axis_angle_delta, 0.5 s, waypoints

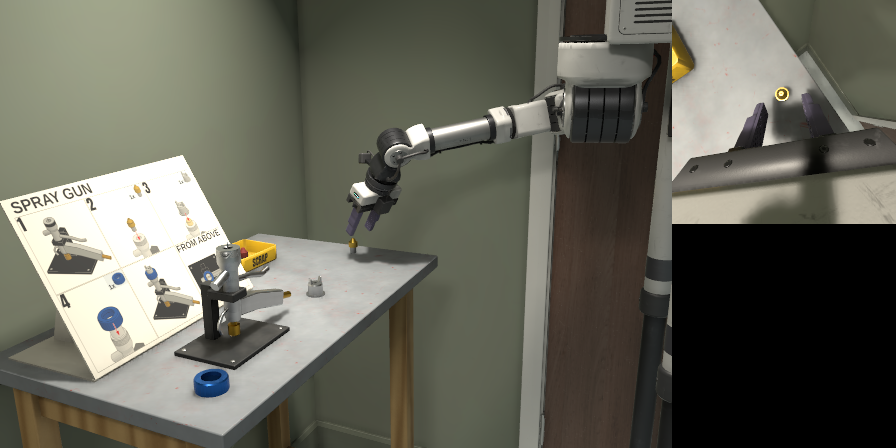R 724 -297 867, 44 -27 -86, -53 -85 0, 46. Base. Camera 273 1129 1284, 32 -91 -26, -94 -33 -3

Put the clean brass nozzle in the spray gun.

position: 2.0 -1.0 -3.2; rotation: -0.47 -0.47 0.74 0.7
base: 0.0 0.0 0.0
